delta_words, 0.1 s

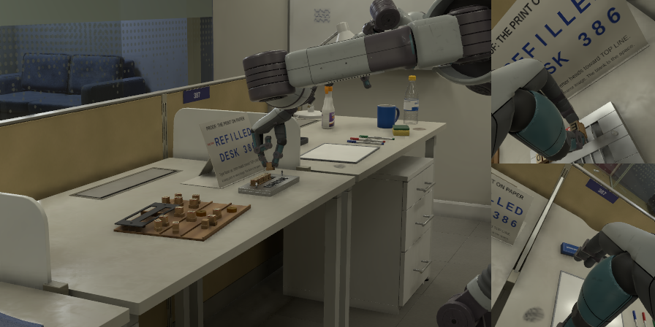R 332 268 2579, 0 100 0, -81 0 59, 119, tips 21 -14 152, 30 130 154, 6 130 155. L 71 485 2367, 3 98 -19, 92 -10 -38, 3, tips 22 -41 153, 24 -74 155, 9 -56 79. Base. Camera 555, 0 20 98, 100 0 0

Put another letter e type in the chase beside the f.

R right 0i500500500 L down 1 near 1 tipaway 1 tipleft 1 close 3t502487496i502513496m500500500 B500500500
